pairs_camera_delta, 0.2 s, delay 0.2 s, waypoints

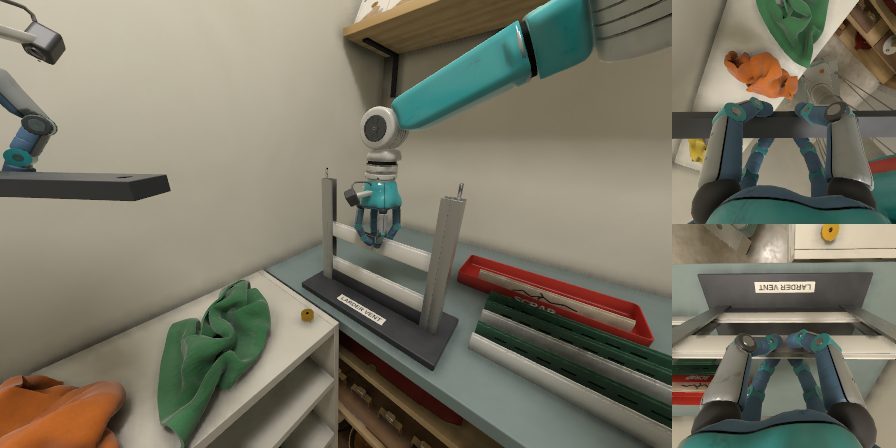R 84 34 467, -1 94 34, -4 -34 94, 11, tips 0 -12 122, 13 0 122, 0 13 122, -13 0 122. L -274 -33 162, 1 93 36, 79 -23 57, 37, tips 0 25 122, 25 0 122, 0 -25 122, -24 0 122. Base. Head -12 21. Camera 365, 0 -93 -36

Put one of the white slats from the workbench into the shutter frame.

R: position x=+2 y=+48 z=+20 rotation rx=-1.0 ry=+0.1 rz=-1.3 grip=-11 thumb thumb_x=+0 thumb_y=+18 thumb_z=-11 index index_x=-25 index_y=+0 index_z=-17 middle middle_x=-2 middle_y=-26 middle_z=-18 ring ring_x=+27 ring_y=+0 ring_z=-18 | L: position x=+0 y=-1 z=-1 rotation rx=+0.0 ry=-0.2 rz=+0.4 grip=-15 thumb thumb_x=-1 thumb_y=-21 thumb_z=-11 index index_x=-23 index_y=+7 index_z=-11 middle middle_x=-7 middle_y=+24 middle_z=-12 ring ring_x=+30 ring_y=+7 ring_z=-17 | base forward=+0 left=+0 turn_left=-0.1 | head pan=-0.2 tilt=+0.0
